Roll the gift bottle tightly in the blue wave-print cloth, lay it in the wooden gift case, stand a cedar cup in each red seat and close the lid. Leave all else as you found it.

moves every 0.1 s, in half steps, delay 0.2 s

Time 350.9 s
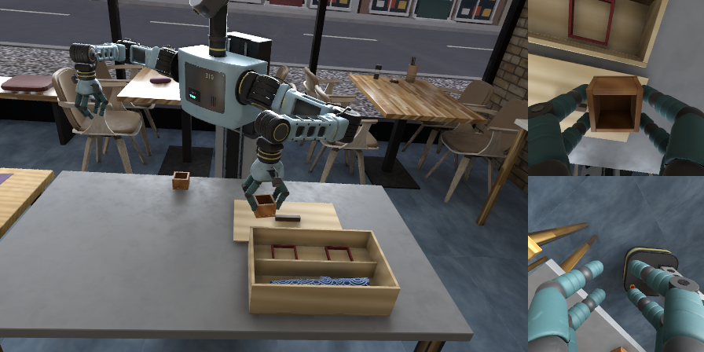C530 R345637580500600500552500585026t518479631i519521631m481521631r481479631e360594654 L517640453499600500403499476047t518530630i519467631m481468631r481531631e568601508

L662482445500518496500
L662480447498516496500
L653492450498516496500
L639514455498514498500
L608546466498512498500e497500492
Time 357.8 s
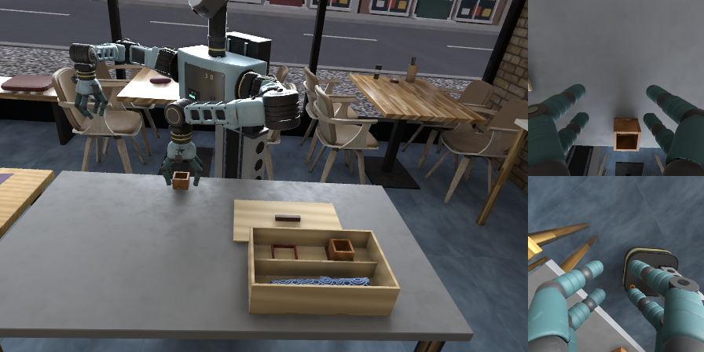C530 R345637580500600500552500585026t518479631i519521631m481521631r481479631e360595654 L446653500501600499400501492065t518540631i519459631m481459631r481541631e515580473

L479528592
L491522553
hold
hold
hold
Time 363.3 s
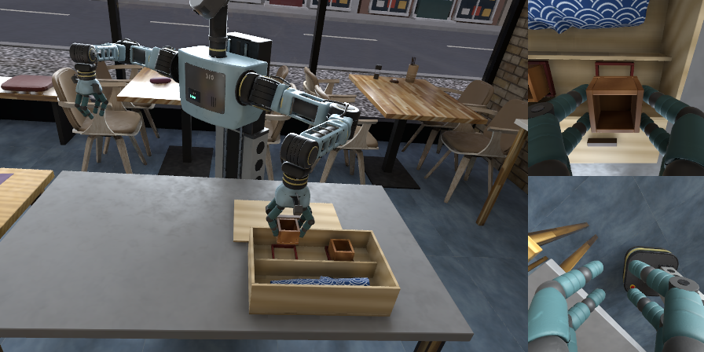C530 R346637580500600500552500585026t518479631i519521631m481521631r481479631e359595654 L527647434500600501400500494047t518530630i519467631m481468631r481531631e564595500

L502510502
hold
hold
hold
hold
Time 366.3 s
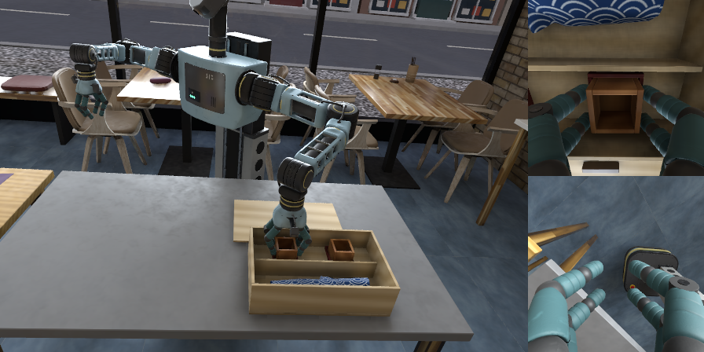C530 R345637580500600500552500585026t518479631i519521631m481521631r481479631e359595654 L527660434501600500400501495052t518533630i519465631m481465631r481533631e563595500

Li500498500m500498500r500503500
hold
Lt500500501
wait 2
L500480502
L500458502
L501418508500494500500
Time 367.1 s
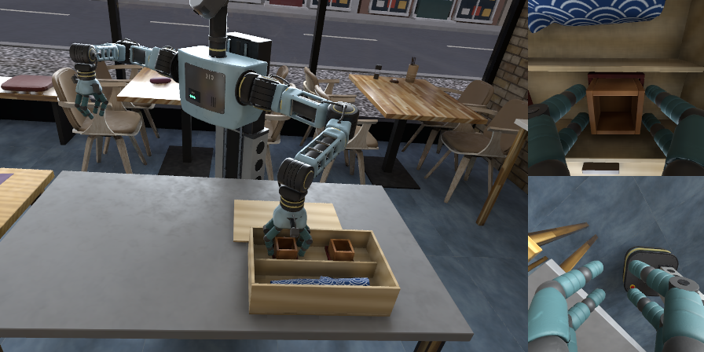C530 R345637580500600500552500585026t518479631i519521631m481521631r481479631e359595654 L527660434500600500400500495063t518539631i519460631m481460631r481539631e563595500

L502394518500484500500t500494500i500506500m500506500r500494500
L506406541500464500500t500488500i500512500m500512500r500488500e515516528
L508440561500446500500t500488500i500512500m500512500r500488500
L511476573500432500500t500499500i500504500m500503500r500497500
L511498579502426500500t500492498i500513498m500513498r500488498
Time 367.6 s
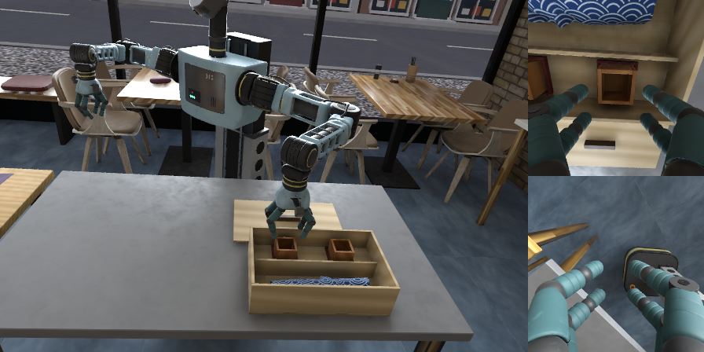C530 R345637580500600500552500585026t518479631i519521631m481521631r481479631e359595654 L527645436500600500401500487054t518534631i519464631m481465631r481535631e565595503

L510506581502424500500t500496500i500505500m500504500r500496500
L510510581502422500500t500489498i500514497m500515497r500486497
L510510581502422500500t500500501i500500501m500500501r500500501
L510510581502424500500i500498501m500498501r500502501e524502570
L512510582502424500500e521496572
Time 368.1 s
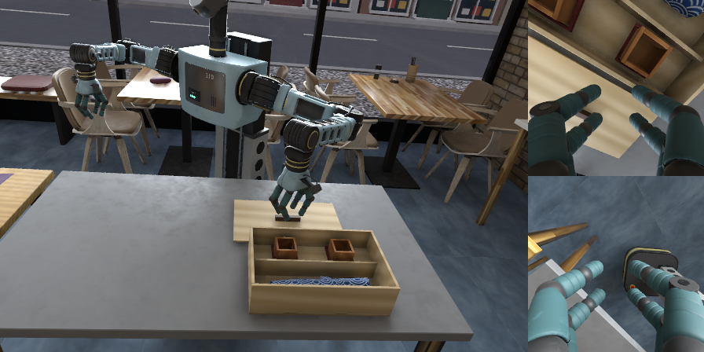C530 R345637580500600500552500585026t518479631i519521631m481521631r481479631e359594654 L529643454500600499424500435026t518522630i519479630m481480630r481521630e572602518

L512512582502424500500e519486574
L510514581502424502500m500498500e515490578
L510520581502424502500i500499500
L511544577502428500500
L510566569502436500500
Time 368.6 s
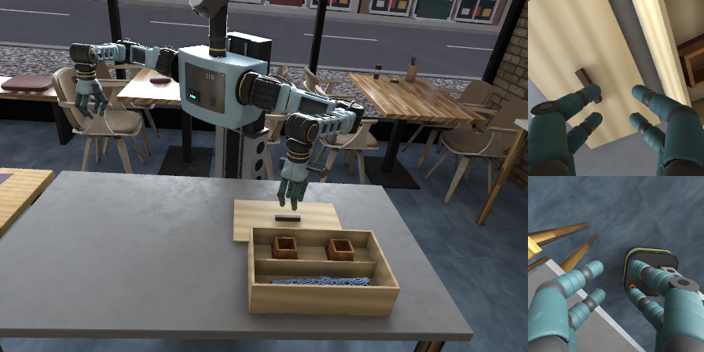C530 R345637580500600500552500585026t518479631i519521631m481521631r481479631e359595654 L531645469500600499465500406033t518525631i519476631m481476631r481524631e575601530

L505574549502456500500e499506554
L504566526500476500500
L501542510
L502522502500498500500
L500506500
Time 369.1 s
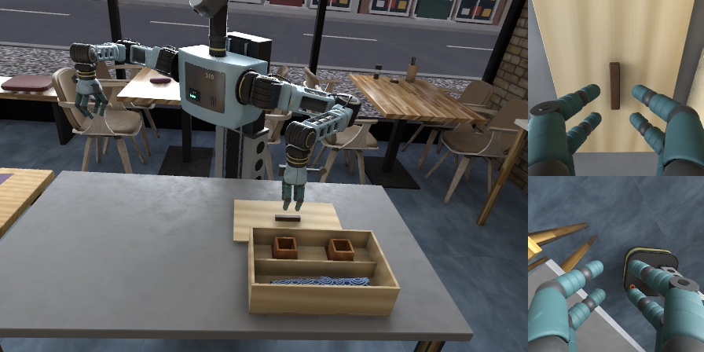C530 R345637580500600500552500585026t518479631i519521631m481521631r481479631e359594654 L533658481500600500506500400034t518525631i519475631m481475631r481524631e575602545

hold
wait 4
R498500500
L500500498
hold
hold
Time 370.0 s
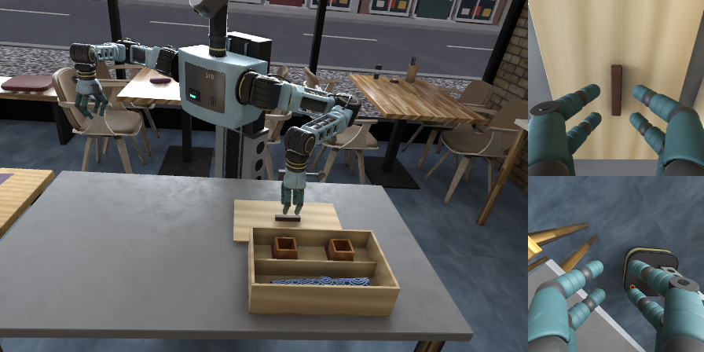C530 R345637580500600500552500585026t518479631i519521631m481521631r481479631e359594654 L533660482500600500506500400034t518525631i519475631m481475631r481524631e575602545

hold
hold
L502520502t500494500i500505500m500505500r500495500
L502540502
L500556502t500494500i500505500m500505500r500495500e500504496
L500554502t500494500i500505500m500505500r500495500
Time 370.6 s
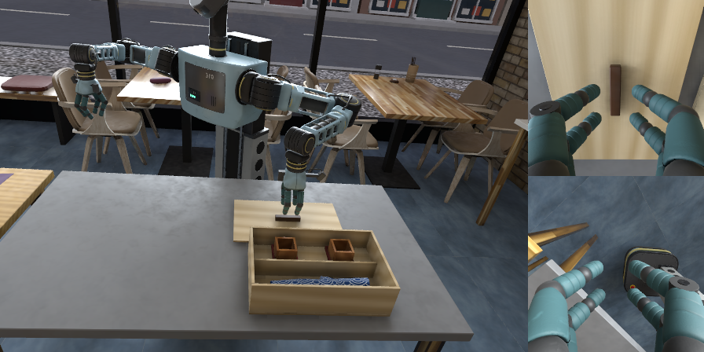C530 R345637580500600500552500585026t518479631i519521631m481521631r481479631e359594654 L533661481500600500506500400032t518524631i519476631m481475631r481524631e576601544

L500538502t500494500i500505500m500505500r500495500
Lt500494500i500505500m500505500r500495500
Lt500494500i500505500m500505500r500495500
Lt500500499i500505500m500505500r500495500
Li500500499m500500499r500495500
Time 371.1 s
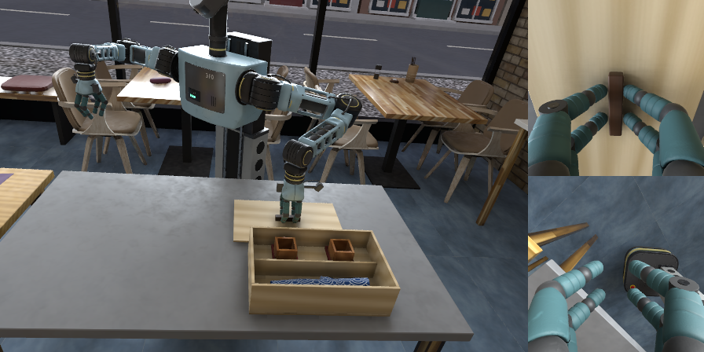C530 R345637580500600500552500585026t518479631i519521631m481521631r481479631e359594654 L533670481500600500506500400014t518514632i519484631m481484631r481516631e576602543

Lt500492497i500508497m500508497r500493497
Lt500481492i500523489m500523489r500478489
Lt500473486i500536478m500536478r500466477
L500492500t500472484i500540473m500540473r500463474
L500476500
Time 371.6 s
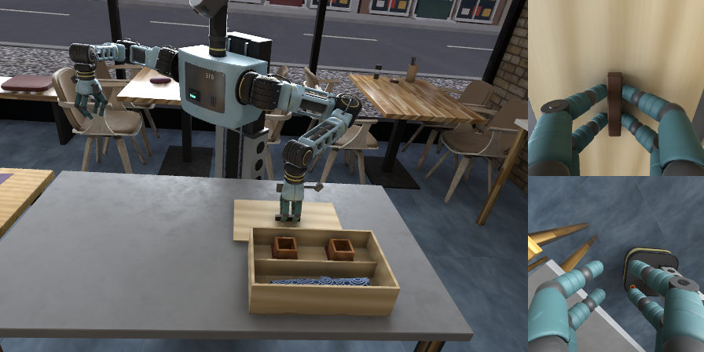C530 R345637580500600500552500585026t518479631i519521631m481521631r481479631e359594654 L533670481500600500506500400010t518511631i519485631m481485631r481512631e576602543

L500444500t500474484e501498510
L502406502e499502512
L505376488e500504496
L513364465e503482466
L523384428e506468434
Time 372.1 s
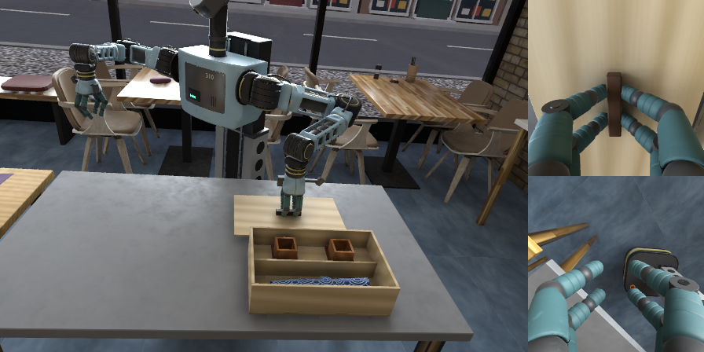C530 R345637580500600500552500585026t518479631i519521631m481521631r481479631e359594654 L533663481500600500506500400009t518511630i519485631m481486631r481511630e575602544

L535422389e499466403
L543462359e490476389
L547486346e481480384
L547498342e471482383
L545502342498500500500
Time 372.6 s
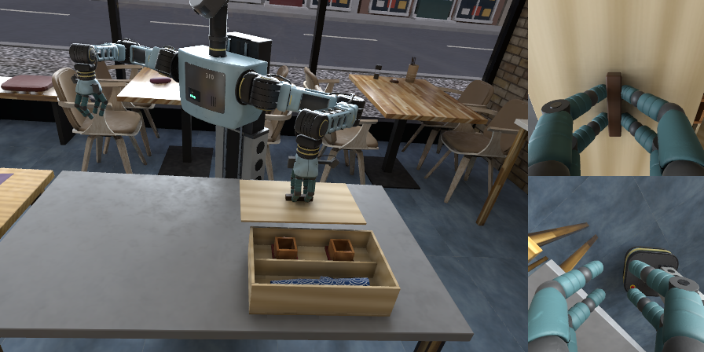C530 R345637580500600500552500585026t518479631i519521631m481521631r481479631e359594654 L538642465500600500506500400009t518510630i519485631m481486631r481511630e575597531

L536504349
L527506364
L514506389t500474485i500540472
L504506414
L497504442
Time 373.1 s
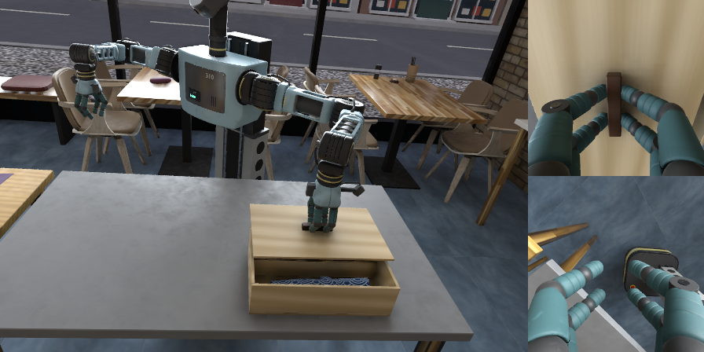C530 R345637579500600500552500585026t518479631i519521631m481521631r481479631e359594654 L547642433499600502506502400009t518510630i519485631m481486631r481511630e567593506

L497502470
hold
hold
hold
hold
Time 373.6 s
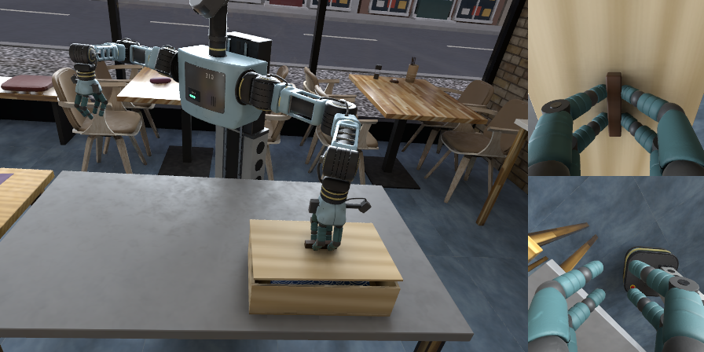C530 R345637579500600500552500585026t518479631i519521631m481521631r481479631e359594654 L547644420499600501506501400009t518510630i519485631m481486631r481511630e560591496

hold
hold
L500496504t500475486
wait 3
L500508502500502500500
L500518502500504500500
L500524502
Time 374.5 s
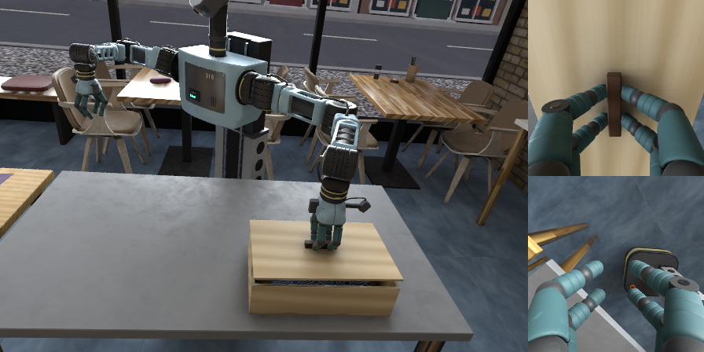C530 R345637579500600500552500585026t518479631i519521631m481521631r481479631e359594654 L547644420500600500506500400009t518511630i519485631m481486631r481511630e560591496

L500524502
L500516502500502500500
hold
hold
hold
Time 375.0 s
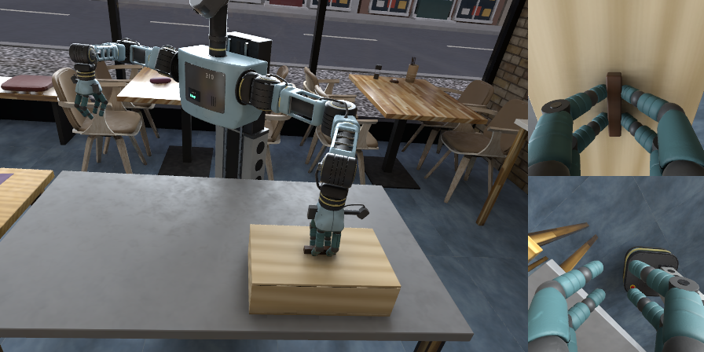C530 R345637579500600500552500585026t518479631i519521631m481521631r481479631e359594654 L547648420500600500504500400009t518511630i519485631m481486631r481511630e560591496

hold
L502502502t500487494i500523489m500522489r500480489
Lt500501500i500501500m500501500r500501500
Lt500502500i500498500m500498500r500502500
Lt500503500i500496500m500496500r500503500
Lt500510500i500490500m500490500r500509500
Lt500512500i500489500m500489500r500511500
Lt500511500i500488500m500488500r500511500
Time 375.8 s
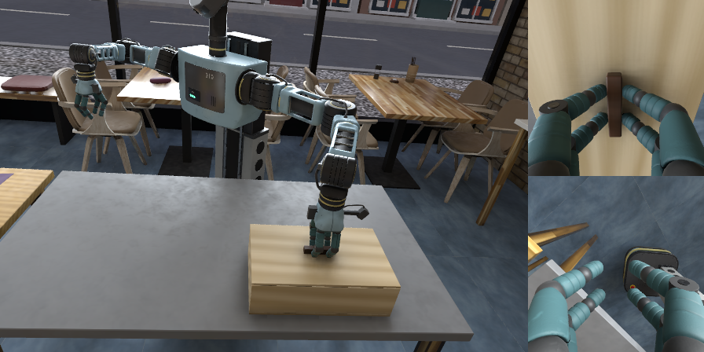C530 R345637580500600500552500585026t518479631i519521631m481521631r481479631e359594654 L547648420500600500503500400015t518514631i519483631m481483631r481515631e560591495

Lt500508500i500491500m500491500r500508500
Li500494500r500505500
Lt500498500i500505499m500505499r500496499
Lt500486497i500521495m500522495r500480495
Lt500476492i500536486m500536486r500466486
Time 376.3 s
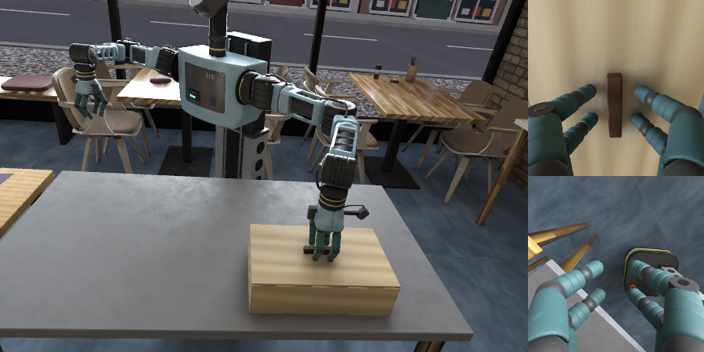C530 R345637580500600500552500585026t518479631i519521631m481521631r481479631e359594654 L547648420500600500503500400041t518527631i519471631m481471631r481526631e560591496

Lt500474489i500538480m500538480r500463480
Lt500510503i500489503m500489503r500511503
Lt500514505i500486504m500486504r500514504
Lt500515505i500484504m500484504r500516504
Lt500507502i500492502m500491502r500509502
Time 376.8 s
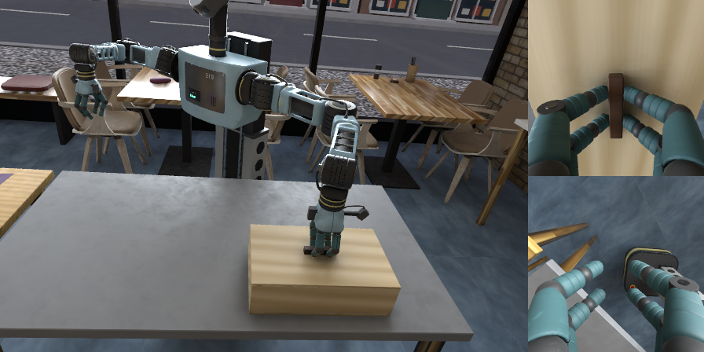C530 R345637580500600500552500585026t518479631i519521631m481521631r481479631e359594654 L547649420500600500504500400022t518520630i519481629m481482629r481518630e560591496

Lt500504501i500499500m500499500r500501500
Li500503500
Lr500497500
Lt501502500r500498500
Lm500501500
Lt501501500
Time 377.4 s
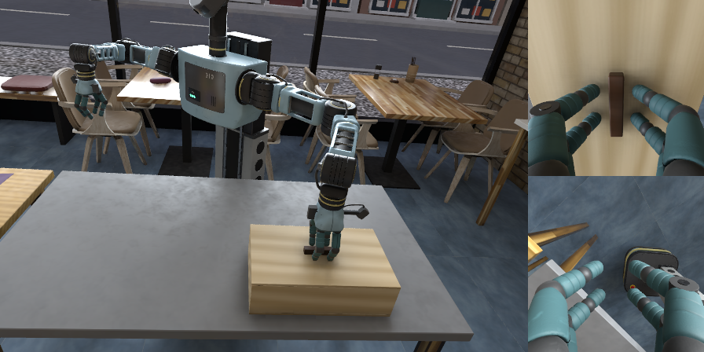C530 R345637580500600500552500585026t518479631i519521631m481521631r481479631e359594654 L547648420500600500504500400034t518525632i519476631m481475631r481525631e560591496

hold
L500498502
L498484504
L493464509t499506500i500494500m500494500r500506500
L473440530t499508500i500491500m500491500r500509500
L449424553t499506500m500492500
L422428579
L403440595
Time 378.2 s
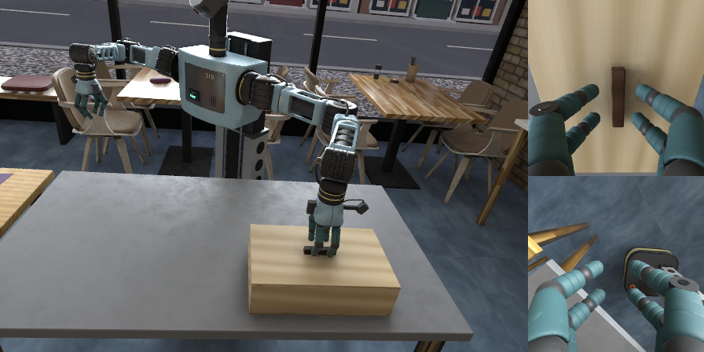C530 R345637579500600500552500585026t518479631i519521631m481521631r481479631e359594654 L545644422500600500503500400042t519530631i519472631m481472631r481528631e561591497

L394452607e519508532
L391460608e514508521
L396462603e507506513
L405466596e500502502
L427474575e496500496
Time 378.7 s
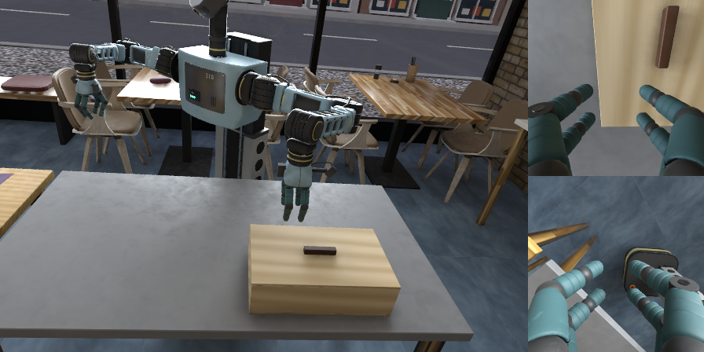C530 R345637580500600500552500585026t518479631i519521631m481521631r481479631e359595654 L526631440500600499503499400049t518533631i519467631m481467631r481533631e566592504

L449484553
R502500502 L473492530
hold
hold
hold
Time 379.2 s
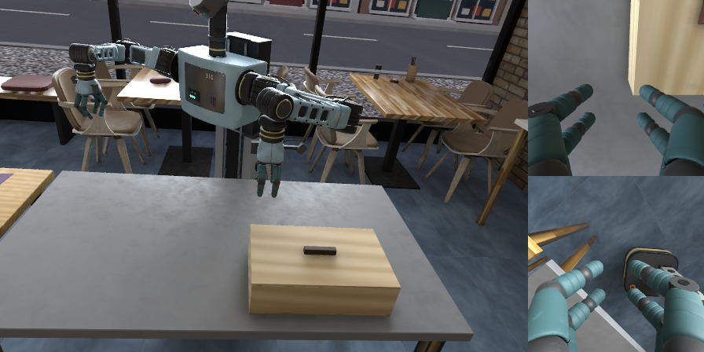C530 R345637580500600500552500585026t518479631i519521631m481521631r481479631e359595654 L511626454500600499503499400049t518533631i519467631m481467631r481533631e566592503

hold
hold
hold
hold
hold
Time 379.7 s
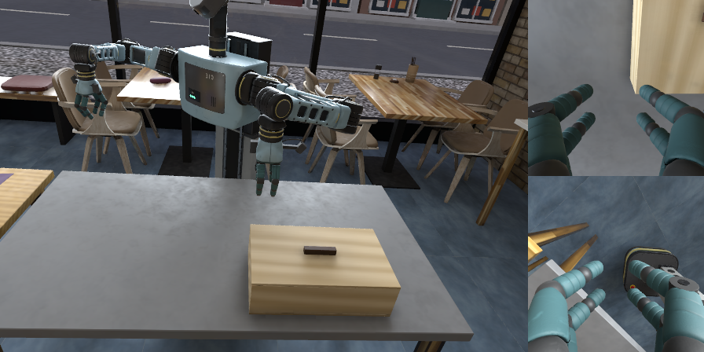C530 R345637580500600500552500585026t518479631i519521631m481521631r481479631e359595654 L511626455500600500503500400049t518533631i519467631m481467631r481533631e566592503

hold
hold
hold
hold
hold
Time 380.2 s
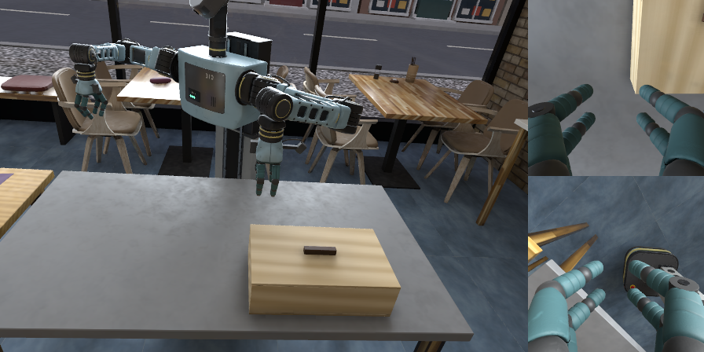C530 R345637580500600500552500585026t518479631i519521631m481521631r481479631e359595654 L511626455500600500503500400049t518533631i519467631m481467631r481533631e566592503

done
